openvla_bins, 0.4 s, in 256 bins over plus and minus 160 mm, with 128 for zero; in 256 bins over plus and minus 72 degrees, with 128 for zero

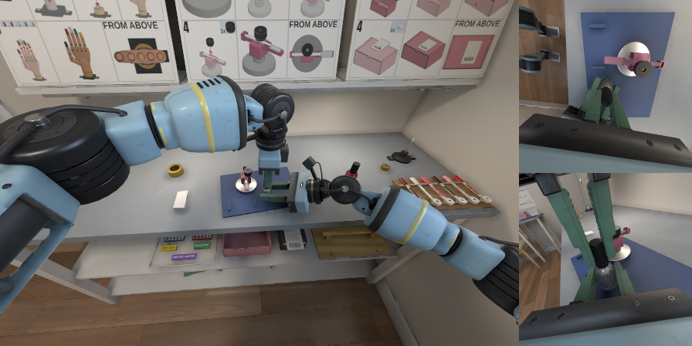R 20 55 526, -92 5 38, 26 -66 70, 32. L 23 21 494, 0 73 68, 3 -68 73, 16. Base. Head -1 43. Camera 1211, 0 -73 -68

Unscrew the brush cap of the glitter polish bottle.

128 128 128 128 128 128 48 128 127 128 129 128 128 72 128 128 128 128 128
